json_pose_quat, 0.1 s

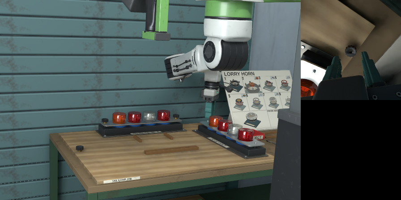R 869 -311 73, 0 0 -100, 67 -74 0, 42. Base. Camera -745 737 511, 89 -41 -20, -41 -91 5
{"arm": {"position": [0.869, -0.311, 0.073], "rotation": [0.001, -0.933, -0.359, 0.000], "gripper": 0.042}, "base": [0.000, 0.000, 0.000]}

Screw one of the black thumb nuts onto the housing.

{"arm": {"position": [0.868, -0.310, 0.055], "rotation": [0.001, -0.944, -0.330, 0.000]}}
